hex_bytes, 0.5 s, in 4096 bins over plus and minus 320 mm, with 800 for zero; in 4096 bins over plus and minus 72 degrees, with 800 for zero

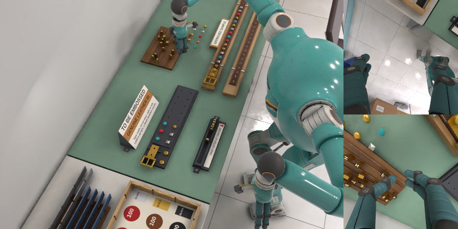R 35 1306 1350, 2 100 -4, 39 -4 -92, 17, tips 0 -18 146, 12 16 147, -12 16 147. L 258 1159 523, 0 100 0, -9 0 100, 126, tips 0 75 145, 12 -74 147, -12 -74 147. Base. Camera 1394, 0 80 60, 100 0 0

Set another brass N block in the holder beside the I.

88357F8528038156A2DC3800800800800800800800800800800800800800800800000800800800800800800800800800800800800
